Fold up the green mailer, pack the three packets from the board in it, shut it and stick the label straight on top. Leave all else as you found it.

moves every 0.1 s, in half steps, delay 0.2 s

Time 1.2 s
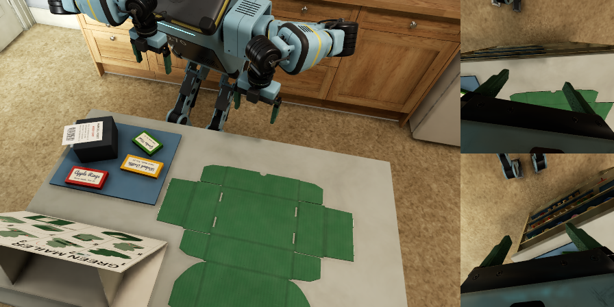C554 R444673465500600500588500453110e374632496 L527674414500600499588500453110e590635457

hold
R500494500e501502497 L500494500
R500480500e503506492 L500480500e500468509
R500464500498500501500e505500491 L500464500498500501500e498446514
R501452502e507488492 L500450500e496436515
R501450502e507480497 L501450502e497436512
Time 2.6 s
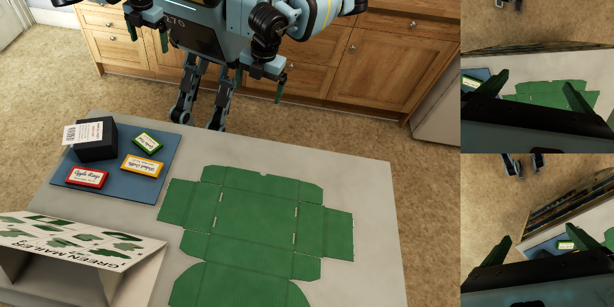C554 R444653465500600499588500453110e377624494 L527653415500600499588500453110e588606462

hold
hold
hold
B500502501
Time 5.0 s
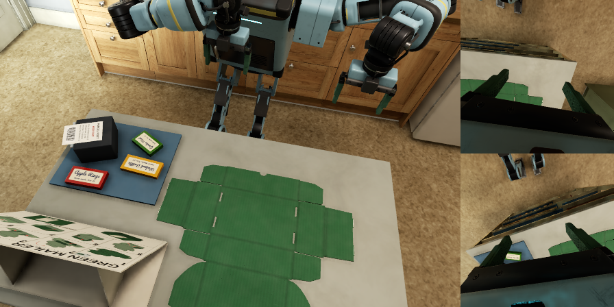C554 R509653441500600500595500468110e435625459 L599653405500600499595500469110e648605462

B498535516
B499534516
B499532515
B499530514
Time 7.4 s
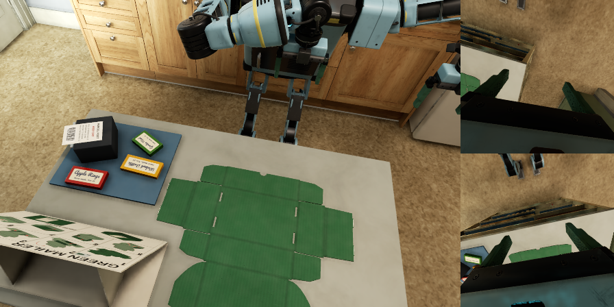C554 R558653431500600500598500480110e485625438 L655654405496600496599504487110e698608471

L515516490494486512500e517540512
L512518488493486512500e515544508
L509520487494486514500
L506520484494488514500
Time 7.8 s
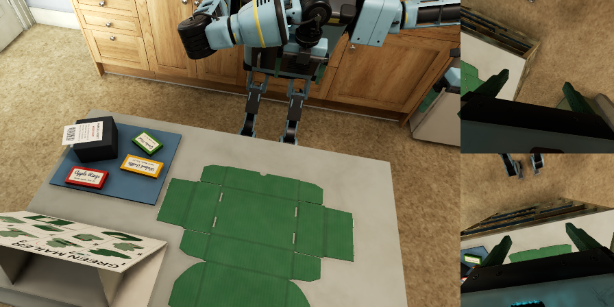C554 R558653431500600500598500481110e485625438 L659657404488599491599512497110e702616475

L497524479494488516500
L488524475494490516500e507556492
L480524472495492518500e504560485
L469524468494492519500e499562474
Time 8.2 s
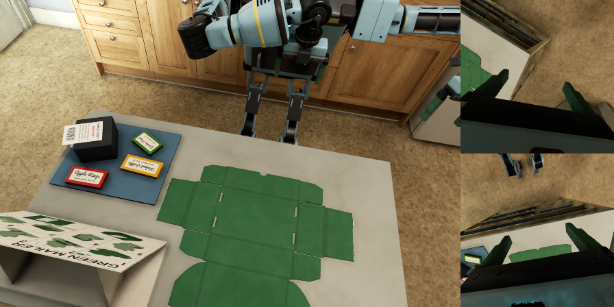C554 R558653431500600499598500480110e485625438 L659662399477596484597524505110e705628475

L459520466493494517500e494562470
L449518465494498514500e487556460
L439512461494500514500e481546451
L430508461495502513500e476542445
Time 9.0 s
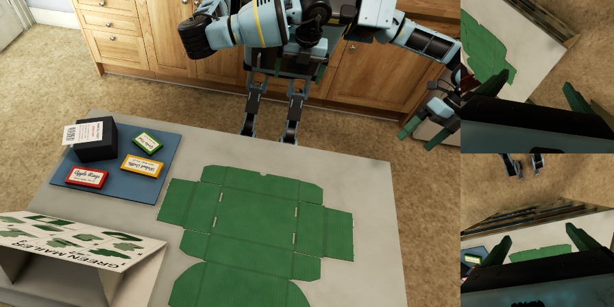C554 R558653430500600500598500480110e485625438 L636668384457587476589545505110e699651458

L421494478496510495500e460496441
L425494483496510491500e456490441
L430494485496510487500e455480444
L437492489495510485500e455476448
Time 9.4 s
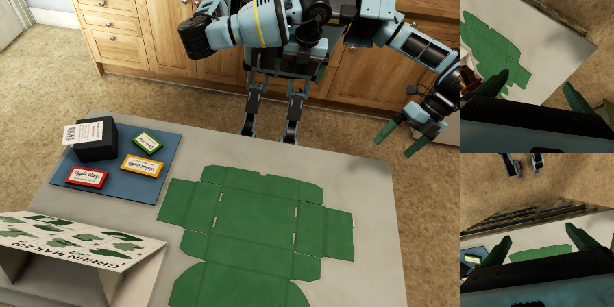C554 R558653430500600500598500480110e485625438 L620667379457587476590544498110e690652444

L443492492493510481500e458472456
L450492493492510479500e461468461
L457490494490508480500e461464466
L463488493491506482500e464464471
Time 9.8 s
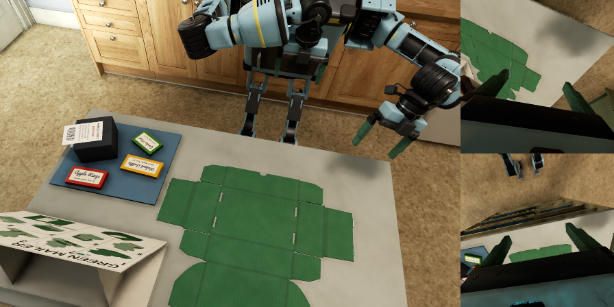C554 R558653430500600500598500480110e485625438 L605665376467591475595531488110e680647432

L468488493491504482500e465464475
L475488494491504482500e467466478
L479488494491504482500e472466483
L484488494492502484500e476468487
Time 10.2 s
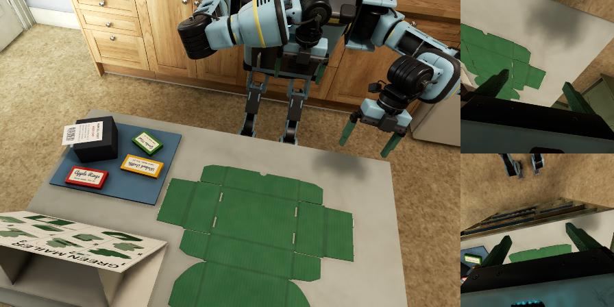C554 R558653431500600500598500480110e485625438 L597663374480593470597515483110e672639426

L488490497492500488500e480478490
L491490495494500492500e486482494
L494494496497502493500e489482496
L495494498497502495500
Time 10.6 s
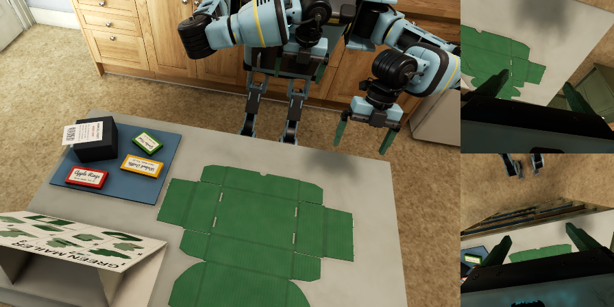C554 R558653431500600499598500480110e485625438 L594661373489593465598505481110e667633422

L497498499498500496500
L500500500
hold
hold
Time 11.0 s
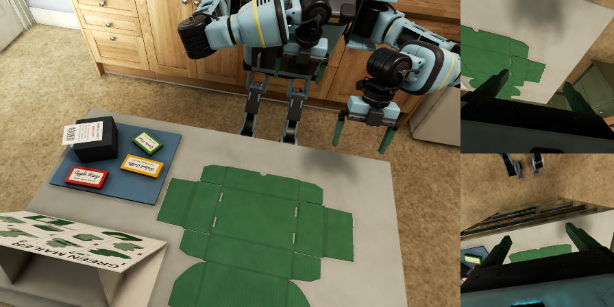C554 R558653431500600500598500480110e485625439 L593660373493593463598500481110e665630422

R466516463492500502460e462474514 L497512475496500502460
R430532425486500503460e426450531 L492524451492500502460
R413536409483500502460e424466532 L489528441492500502460
R414534410481500502460e435502522 L487524442490500503460
R418538413482500504460e443522516 L490528443490500503460
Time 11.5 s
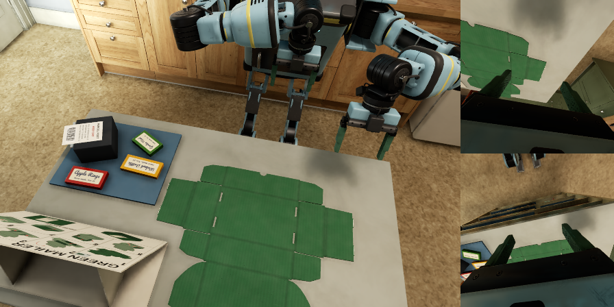C554 R553656425499600496598500481096e477620442 L593661369492592462598500481100e663632421

R420538412482500504460e451524517 L492524442490502503460e488510494
R417538411482502504460 L490526443492500502460e480512490
R417532411481502502469 L489522441489500501464
R415534412481500502500 L490528443489500501500
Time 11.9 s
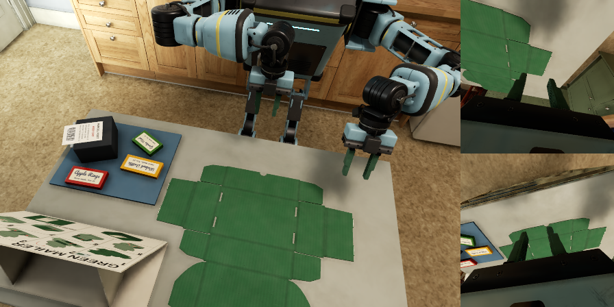C554 R532665403496598481598500481031e464622446 L590668355491589455598500480036e659635418

R414530410480500505500 L492524442490500503500
R417532411480500505500 L490526443492500502500
R417530411481500502500 L490524443490500503500
R416530410481502502500 L490524443490500503500
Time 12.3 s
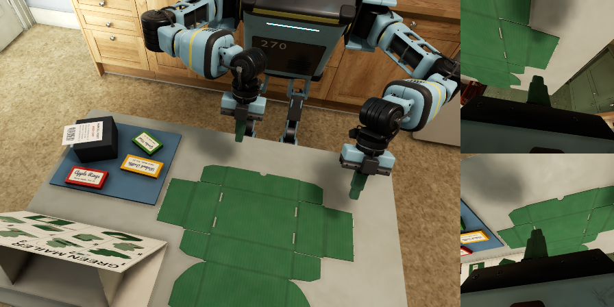C554 R513672383494594468598500480000e457629449 L587673342490585449598500480000e653638416

R414530410480502505500 L490524443490502503500e466510490
R414526410480500505500 L489524441490502503500
R414524410479500503500 L491522440490500503500
R417526411479500503500e510524493 L490524443490500503500
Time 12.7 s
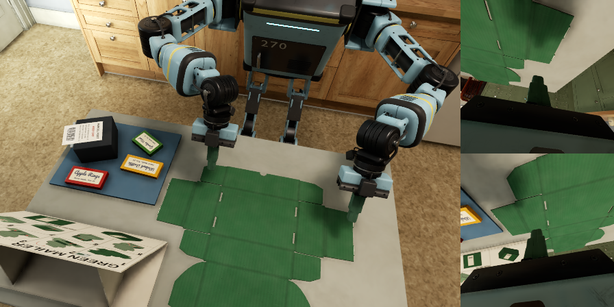C554 R497678366491590457598500480000e454635451 L585678330489582444598500480000e646642413

R417524411479500503500e520522486 L490522443489500501500
R422522418481500502500e529524482 L492520446490500503500
R429520423481500502500e541524475 L492518451492500502500
R448514443486502503500 L493512463494500501500
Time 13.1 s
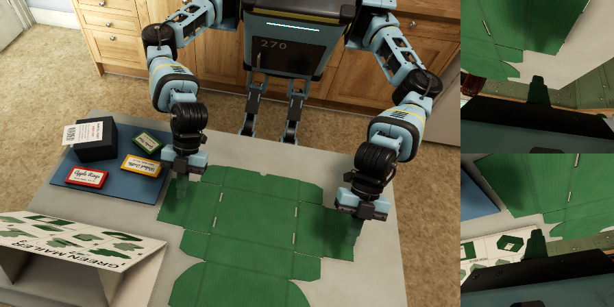C554 R475684344488581443598500480000e456640449 L583684315487577438598500480000e636645412

R479506475 L494506483
hold
hold
R502500499
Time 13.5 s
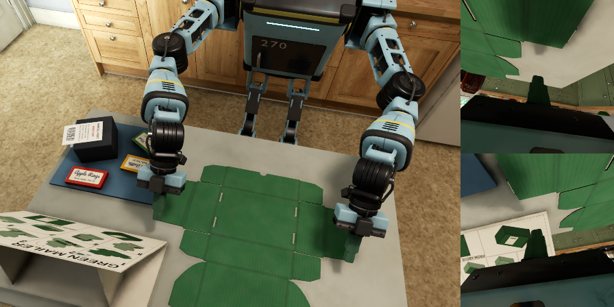C554 R464687332487576436598500480000e463644445 L581687308486575435598500479000e626647411

hold
R502508499 L500506500
R507544497 L504544500
R514582493500498500500 L507580501500498500500
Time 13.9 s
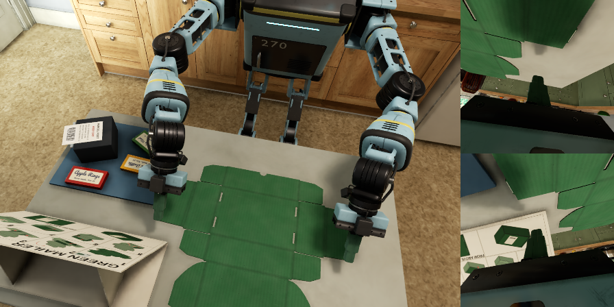C554 R464687332486575436598500480000e463644445 L581687308486575435598500479000e626647411

R512582492 L504576500
R506554495 L502544499
R503534501 L501528502
R501524502 L499520503
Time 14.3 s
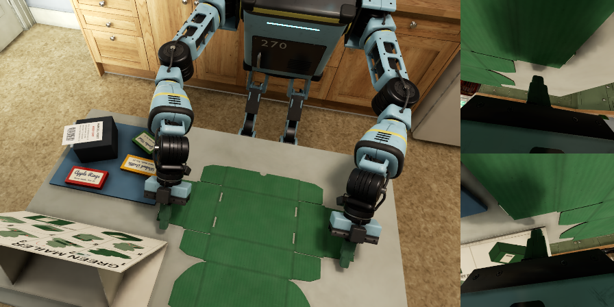C554 R466700331487575436598500481000e467651443 L583700308487575435598500480000e625653412

R500514500 L498514501
R500514500500500500500
hold
hold
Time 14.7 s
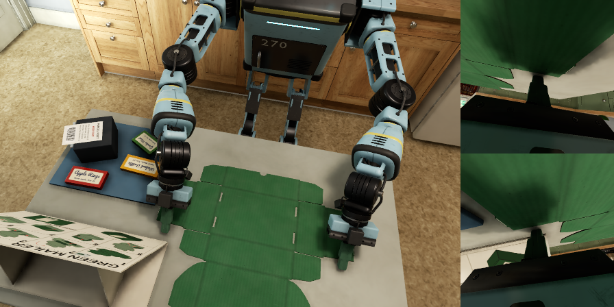C554 R467704331487574435598500481000e469653443 L583703308487574434598500480000e624655412

R503510512504500500500 L501508511
R508506530508500498500 L503504525506500499500
R513504558514502497500e440484527 L508504554511500499500e568492503
R517504581519500498500e434482534 L514504580513502498500e586490507
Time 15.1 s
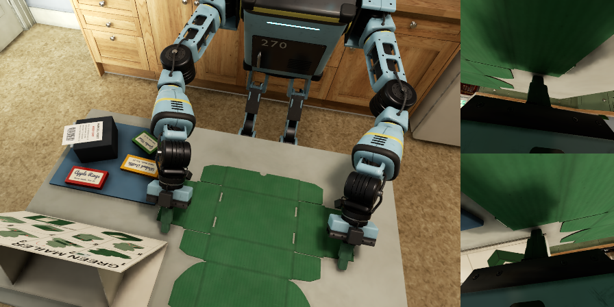C554 R467704331487574434598500481000e467653444 L583703308487574434598500480000e626655412

R518504591522500496500e438484537 L519504591516502497500e581490512
R519504591526500494500e450484533 L519506591522500496500
R519506589526500494500e456486533 L519506589524500495500
R519504591526500494500e461486530 L519504591522500496500
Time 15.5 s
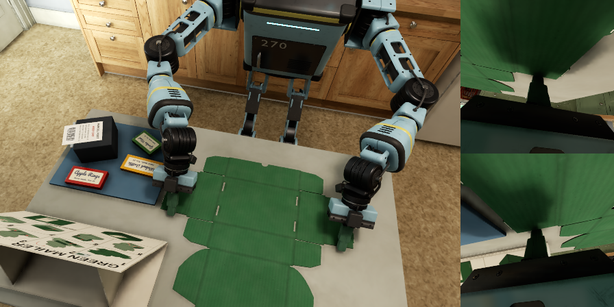C554 R470704346488581443598500480000e454650451 L585703322487578439598500480000e642654414

R519504593526500494500 L520504592521500497500
R519504593524500495500 L519504591518500496500
R519502591521500497500 L518504591518500496500
R519502589513500498500 L517504590518500496500e540490518
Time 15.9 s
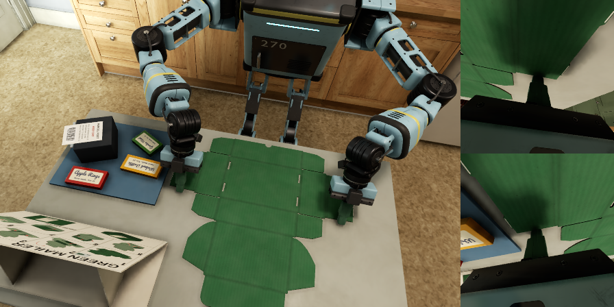C554 R474705365492590458598500480000e444647458 L589703342490587452598501480000e654652417

R519502589508500498500 L519504591518500496500e537488517
R519500589505500497500 L519502591518500496500
R514500575505500497500e473494535 L514502575513500498500
R510500557e483492524 L512500556509500500500
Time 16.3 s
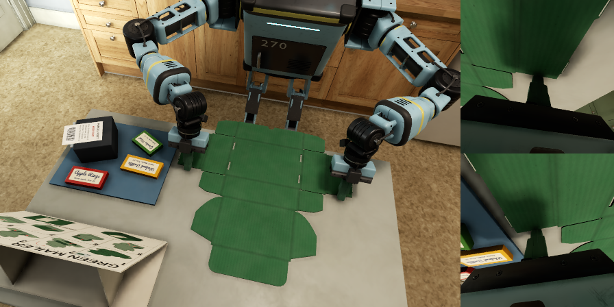C554 R478705385493594467598500480000e437646466 L593704361492593463598500480000e664650421

R507488532 L504484518507500505500
R501472511 L495466480506498513500
R501466502 L489472463510498522500
R509474505498500501500 L483490464515498531500
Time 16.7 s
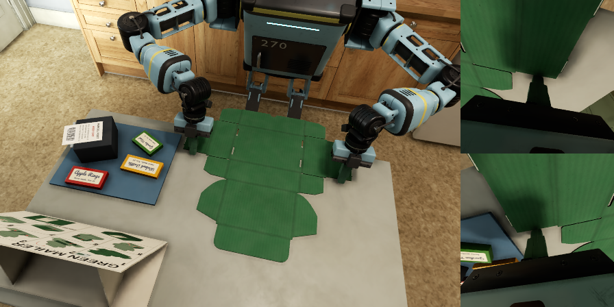C554 R480704398494595469598500480000e432645473 L596703373492595471598502480000e669649424

R520480510496500502500 L480502468515498535500
R529486515496500502500 L481502469515498535500
R532490516496500502500 L481502469515498535500
R532492516496500500500 L481502469513498536500
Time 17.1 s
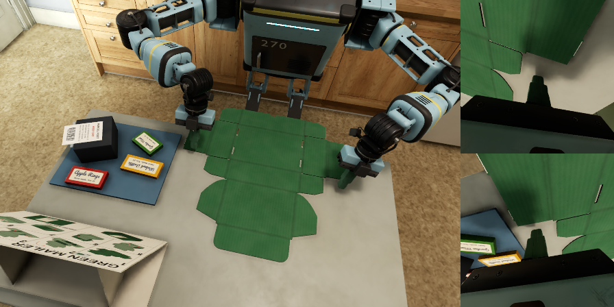C554 R482698400494595468598500480000e432643473 L592699366472594480595525483000e669651424

R535492517496500500500 L480504472514496533500
R535492517496500502500 L480504472514496533500
R533492517495500503500 L481504469515498535500
R533492517494500501500e508492489 L481504469515498535500e473524491
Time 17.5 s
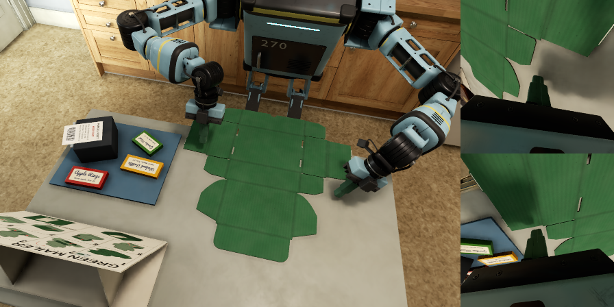C554 R489696403493594465598500480000e433643471 L589699360451586488587548488000e666656423

R533492517496500500500 L479502470515498535500
R533492517496500500500 L482502471514496533500
R520494510 L487502482509498522500
R508498503 L495502494
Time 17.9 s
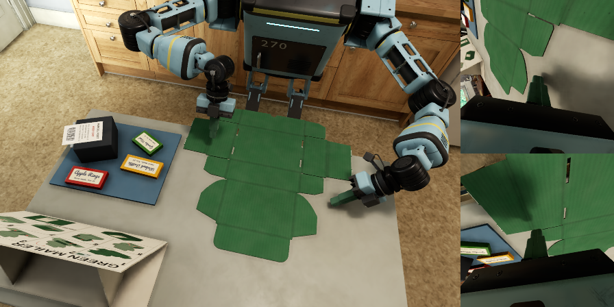C554 R497694407492592461598500480000e435642468 L583700352428569497569572497000e660662422

hold
hold
R537502513495500503540 L501502497
R577504525490500503540
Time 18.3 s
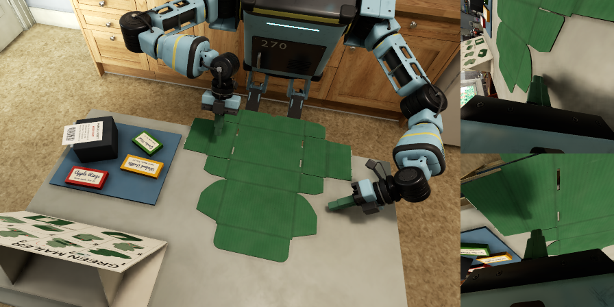C554 R500693408492591460598500480000e436641467 L582700350421561499561579500000e656665421

R593506531488500503540e560504440 L501500497
R591506532488500503540e566504439 L500498496
R586510536488500503540e571512441 L498500496
R584516539487500502540e579518444
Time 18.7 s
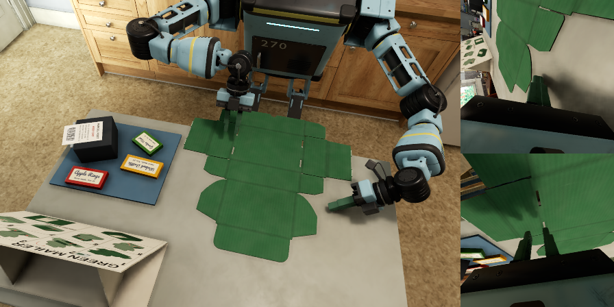C554 R511694412491589456598500480023e444642459 L582700350421561499561579500000e656665421

R582516540487500502540 L499500498
R577518540490500503526e590508452 L498498496
R550530525492500502500e565494469 L498498496
R518540509e530502488
